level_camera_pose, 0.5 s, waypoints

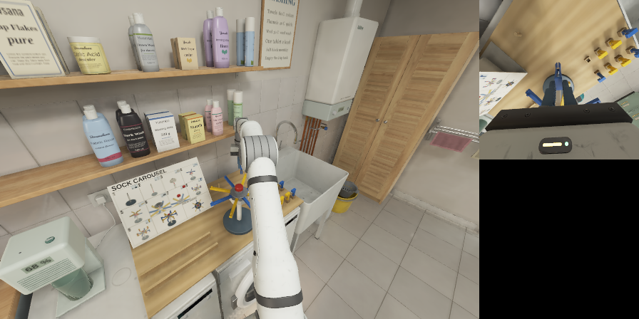R 10 509 763, 1 100 -4, 100 -1 1, 13. Base. Camera 1658, 0 52 85, 100 0 0
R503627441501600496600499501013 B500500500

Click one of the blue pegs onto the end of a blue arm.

R482628432510598484586500552000 B500500501
